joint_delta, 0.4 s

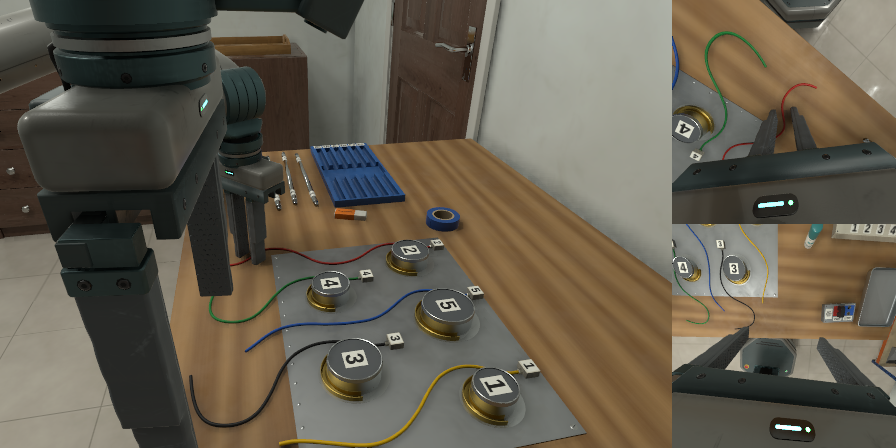R joints 114 25 -91 96 -67 97 -107, 569 -78 1020, 0 0 -100, 0 -100 0, 128. L joints 113 57 -120 113 98 -76 -77, 545 346 812, 0 0 -100, -78 63 0, 26. Torso joints 550. Camera 638 -288 1228, 7 86 -50, 100 -8 1

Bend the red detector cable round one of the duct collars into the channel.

L499499500498501501499474
